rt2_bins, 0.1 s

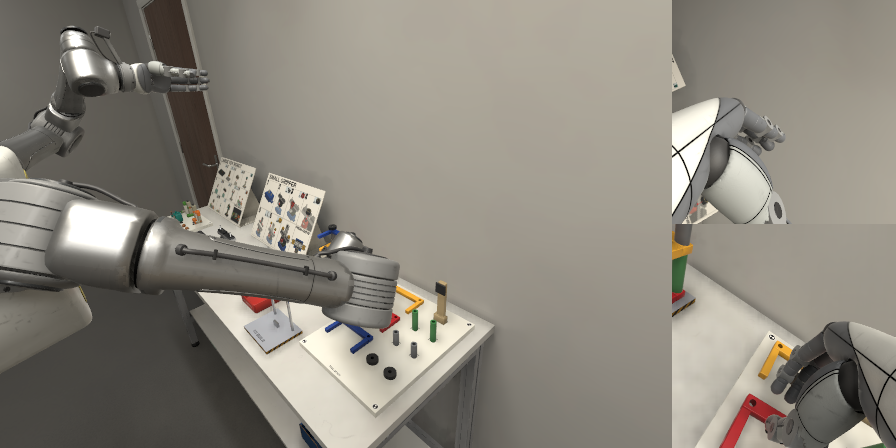R 711 -273 70, 1 5 -100, 96 -27 -1, 21, tips 16 33 133, 25 70 135, 6 70 135, -11 43 71. L 582 132 694, 66 -75 -11, -74 -67 12, 104, tips 9 10 133, 25 -112 135, 7 -113 135, -11 -113 131. Base. Camera 8 -705 684, 72 55 -42, 57 -81 -9

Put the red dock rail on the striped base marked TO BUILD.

0 128 128 126 128 128 128 186 128 128 128 128 128 128 128 128 128 128 128 128 128 128 128 128 128 128 0 128 128 128 128 128 128 128 128 128 128 128 128 128 128 128
